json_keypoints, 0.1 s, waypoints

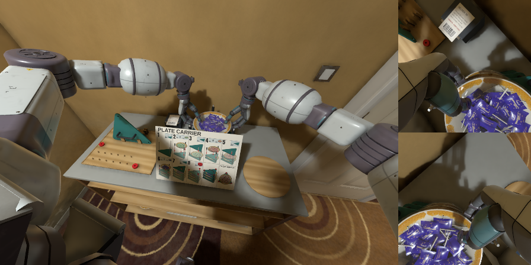R 731 90 183, -34 63 -70, 30 -63 -72, 19, tips 22 42 152, 30 83 154, 6 80 155. L 683 273 184, 4 -71 -71, 8 -70 71, 22, tips 22 -43 152, 29 -85 154, 6 -84 155. Base. Head 22 46. Camera 119 30 709, 65 26 -72, 37 -93 0
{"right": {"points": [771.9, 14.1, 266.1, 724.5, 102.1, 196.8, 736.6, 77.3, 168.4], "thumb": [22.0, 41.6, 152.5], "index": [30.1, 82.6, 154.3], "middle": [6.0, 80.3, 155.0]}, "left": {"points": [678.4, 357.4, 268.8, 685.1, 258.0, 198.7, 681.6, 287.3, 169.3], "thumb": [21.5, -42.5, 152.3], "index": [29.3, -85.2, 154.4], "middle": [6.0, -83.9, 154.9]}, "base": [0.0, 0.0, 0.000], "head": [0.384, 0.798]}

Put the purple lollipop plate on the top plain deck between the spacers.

{"right": {"points": [771.2, 15.7, 266.0, 723.8, 103.7, 196.5, 736.4, 77.5, 167.0], "thumb": [21.9, 40.4, 152.4], "index": [30.2, 83.6, 154.3], "middle": [6.0, 81.3, 154.9]}, "left": {"points": [677.7, 355.1, 269.3, 684.9, 255.9, 198.7, 681.4, 286.9, 168.3], "thumb": [21.5, -41.5, 152.3], "index": [29.3, -86.3, 154.4], "middle": [6.0, -85.0, 154.9]}, "base": [0.3, -0.5, 0.000], "head": [0.377, 0.799]}
